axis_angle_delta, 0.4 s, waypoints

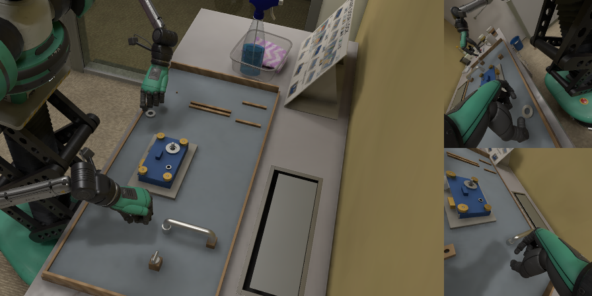R 452 -266 860, 0 1 -100, 82 58 1, 5, tips 15 32 125, 16 61 126, 6 44 74, -10 40 66, -21 39 60. L 305 192 808, 0 0 -100, -1 100 0, 27, tips 17 -18 107, 17 -76 108, 6 -43 74, -10 -40 66, -22 -39 60. Base. Camera 766 -883 1838, -13 68 -72, 96 27 8

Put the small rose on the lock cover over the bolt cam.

right position: 0.0 0.0 0.0; gripper: 0.5; thumb: 0.0 0.0 0.0; index: 0.0 -0.1 0.0; middle: 0.0 0.0 0.0; ring: 0.0 0.0 -0.1; little: 0.0 0.0 0.0
left position: 0.1 -0.2 -5.2; rotation: 0.09 0.30 -0.95 0.5; gripper: 2.7; thumb: 0.0 0.0 0.0; index: 0.0 0.0 0.0; middle: 0.0 0.0 0.0; ring: 0.0 0.0 0.0; little: 0.0 0.0 0.0
base: 0.0 0.0 0.0
